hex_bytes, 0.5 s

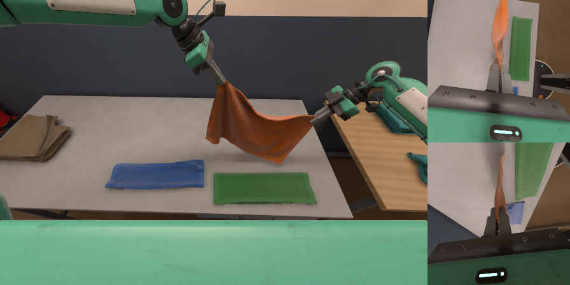R 376 442 420, -53 85 0, 0 0 -100, 3. L 20 284 435, 57 82 -1, -7 3 -100, 3. Base. Head 0 54. Camera 1539, 0 81 58, 100 0 0

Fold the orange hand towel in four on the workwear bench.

8167D3560804BD17FFFFC56D87FA108047FF7B4FFF800800800800800
